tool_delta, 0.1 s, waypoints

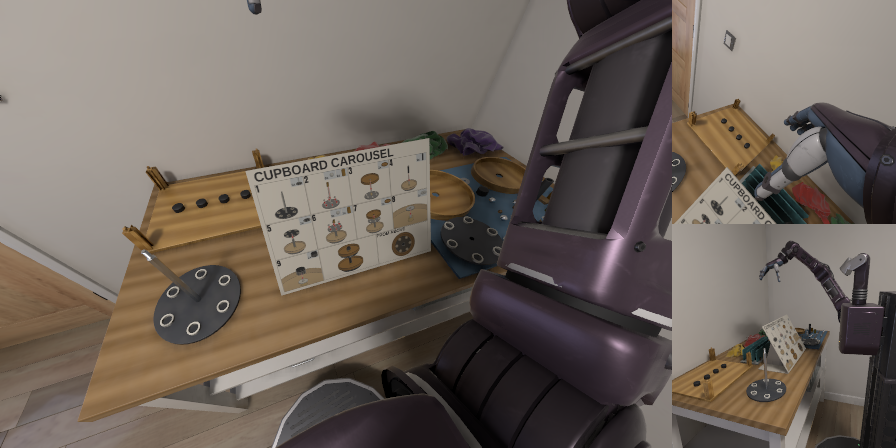R -111 14 361, -22 98 2, -56 -14 82, 81, tips 13 -10 103, 18 89 104, 3 90 105, -11 90 102, -24 88 86. Base. Head -26 49. Camera 529, 0 75 66, 100 0 0

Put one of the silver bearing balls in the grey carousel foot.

R292563509475511517500 B501500500 E502499
